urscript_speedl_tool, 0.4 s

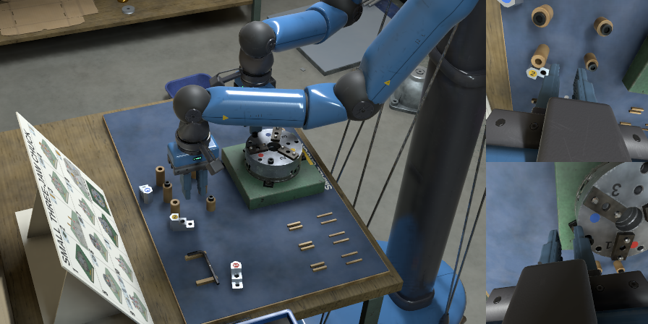R 62 1137 1418, 0 100 0, 51 0 -86, 20. L -61 1165 1229, 1 100 0, 93 -1 36, 22. Base. Camera 1250, 2 66 75, 100 -4 0

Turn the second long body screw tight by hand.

speedl(in_tool([-0.060, -0.011, -0.001, 0.00, 0.00, 0.00]), a=5) # right
rq_move(200) # right
speedl(in_tool([0.000, 0.001, 0.000, 0.00, 0.00, 0.00]), a=5) # left
rq_move(195) # left
set_base([-0.004, 0.001, 0.003])
